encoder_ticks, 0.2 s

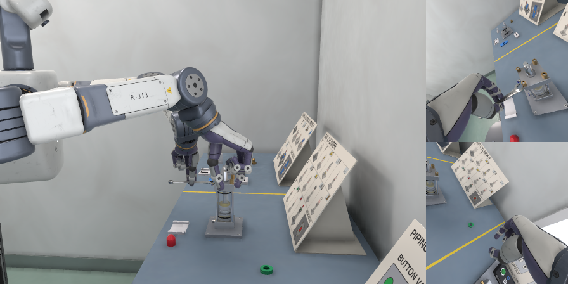R joints 129 83 -121 117 82 -61 26, 500 -370 273, 0 0 -100, 98 17 0, 12, tips 15 28 124, 16 66 126, 7 44 74, -10 40 66, -22 39 60. L joints 95 -2 -104 83 86 -115 165, 492 -9 172, 1 4 -100, -14 -99 -4, 6, tips 15 -35 125, 24 -56 125, 7 -55 125, -10 -43 56, -22 -42 51. Torso joints 710. Base. Camera 278 -1102 517, 24 95 -20, 97 -25 -1
3516,2991,668,3377,2982,1354,2348,12,15,28,124,16,66,126,7,44,74,-10,40,66,-22,39,60,3124,2021,870,2992,3031,740,3924,6,15,-35,125,24,-56,125,7,-55,125,-10,-43,56,-22,-42,51,710,0,0,2048

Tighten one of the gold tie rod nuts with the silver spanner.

3516,2991,668,3376,2982,1355,2347,12,15,28,124,15,66,126,6,43,73,-10,40,66,-21,39,60,3122,2015,869,2981,3036,735,3923,0,16,-52,119,22,-51,123,6,-45,120,-10,-43,56,-21,-41,52,710,0,0,2048
